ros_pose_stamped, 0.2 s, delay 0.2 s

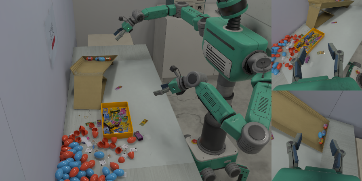R 536 -640 240, 74 -3 -67, -4 -100 0, 82. L 468 112 251, 56 -61 -56, -74 -67 0, 66. Base. Camera 896 1170 995, -23 -80 -55, -96 26 2
right_pose: {position: {x: 0.5365, y: -0.6398, z: 0.2398}, orientation: {x: 0.914, y: -0.021, z: 0.406, w: 0.008}}
right_gripper: {position: 0.0818}
left_pose: {position: {x: 0.4678, y: 0.1118, z: 0.2513}, orientation: {x: 0.807, y: -0.359, z: 0.430, w: 0.189}}
left_gripper: {position: 0.0664}
base: {forward: 0.0000, left: 0.0000, turn_left: 0.000}

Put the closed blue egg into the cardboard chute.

right_pose: {position: {x: 0.5369, y: -0.6380, z: 0.2408}, orientation: {x: 0.914, y: -0.021, z: 0.406, w: 0.008}}
left_pose: {position: {x: 0.4683, y: 0.1138, z: 0.2509}, orientation: {x: 0.807, y: -0.358, z: 0.430, w: 0.189}}
base: {forward: 0.0441, left: -0.0127, turn_left: -0.112}
